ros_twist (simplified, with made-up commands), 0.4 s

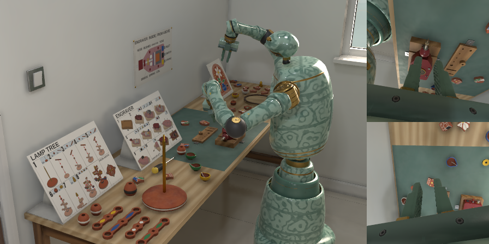R 453 -331 377, 20 -18 -96, -98 0 -20, 21. L 420 153 187, -11 -40 -91, 96 -26 0, 21. Base. Camera 117 2371 1079, 20 -91 -38, -98 -21 1

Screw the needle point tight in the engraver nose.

right_twist: {linear: {x: 0.000, y: 0.000, z: 0.000}, angular: {x: 0.00, y: 0.00, z: 0.00}}
right_gripper: {position: 0.021}
left_twist: {linear: {x: 0.003, y: 0.005, z: 0.014}, angular: {x: 0.00, y: 0.00, z: 0.00}}
left_gripper: {position: 0.021}
cmd_vel: {linear: {x: 0.000, y: 0.000}, angular: {z: 0.000}}
